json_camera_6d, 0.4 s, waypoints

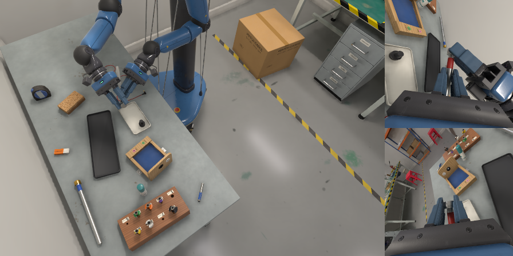R -281 -97 948, 57 79 24, -82 52 22, 24. L -286 -144 990, -50 86 -12, -54 -41 -73, 15. Base. Camera 977, 3 -48 -88
{"right": {"position": [-0.281, -0.097, 0.948], "rotation": [-0.053, 0.321, -0.946, -0.823, 0.523, 0.223], "gripper": 0.024}, "left": {"position": [-0.286, -0.144, 0.990], "rotation": [0.679, 0.303, -0.668, -0.538, -0.414, -0.734], "gripper": 0.015}, "base": [0.000, 0.000, 0.000]}

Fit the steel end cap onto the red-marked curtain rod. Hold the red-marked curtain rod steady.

{"right": {"position": [-0.285, -0.107, 0.956], "rotation": [-0.048, 0.326, -0.944, -0.822, 0.524, 0.222], "gripper": 0.000}, "left": {"position": [-0.286, -0.143, 0.989], "rotation": [0.676, 0.300, -0.673, -0.548, -0.406, -0.732], "gripper": 0.000}, "base": [0.000, 0.000, 0.000]}
